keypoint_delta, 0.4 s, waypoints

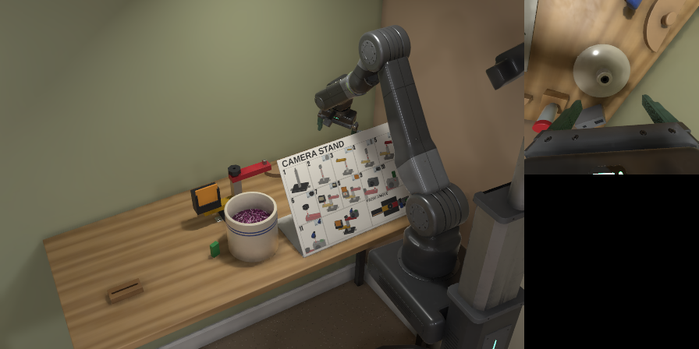R 206 1060 1659, -3 95 32, -88 -18 44, 110. Base. Camera 1191, -3 60 80, 100 5 0

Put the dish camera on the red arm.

R597541568549468532530516499 B500500500
